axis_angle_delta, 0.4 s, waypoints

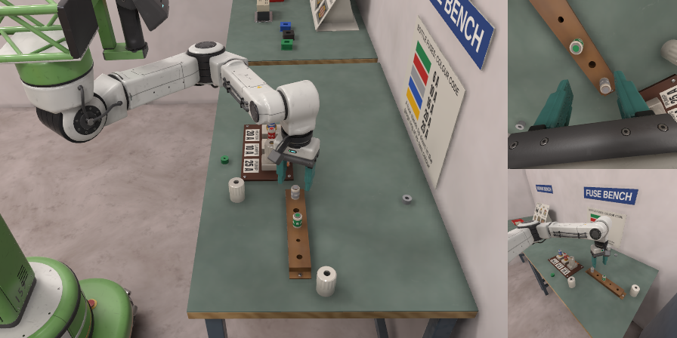R 809 -17 133, -1 0 -100, -91 42 1, 57. Base. Camera 722 -827 871, -1 76 -65, 100 -2 -4

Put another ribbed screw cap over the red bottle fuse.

position: 2.3 -10.0 0.1; rotation: -0.01 -0.01 1.00 27.4
base: 0.0 0.0 0.0
